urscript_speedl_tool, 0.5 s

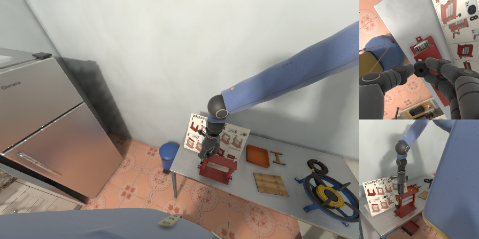R 162 640 358, 3 100 0, 80 -2 60, 17, tips 0 -19 175, 15 20 177, -15 20 177. Camera 878, 0 70 71, 100 0 0

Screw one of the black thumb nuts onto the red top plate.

speedl(in_tool([0.007, -0.003, 0.021, 0.00, 0.00, 0.00]), a=5)
rq_move(251)
set_thumb([0.000, -0.002, 0.001])
set_index([0.000, 0.000, 0.000])
set_middle([0.000, 0.000, 0.000])
